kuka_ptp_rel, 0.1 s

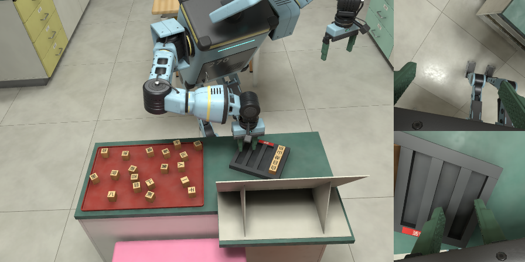R joints 128 32 -99 99 -87 83 84, 525 -139 78, 0 -1 -100, -30 -96 1, 40. L joints 16 129 34 117 128 -83 42, 413 312 282, 0 0 -100, 0 -100 0, 110. Torso joints 310. Base. Camera 1286 -592 1056, -67 23 -71, 40 91 -8

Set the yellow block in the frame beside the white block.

R: PTP_REL {A1 0.48, A2 4.62, A3 -0.83, A4 3.00, A5 -0.25, A6 -0.26, A7 -8.36}
L: PTP_REL {A1 -0.14, A2 -0.04, A3 -0.09, A4 0.08, A5 -0.12, A6 0.15, A7 0.01}
SET_torso({t1 1.2})
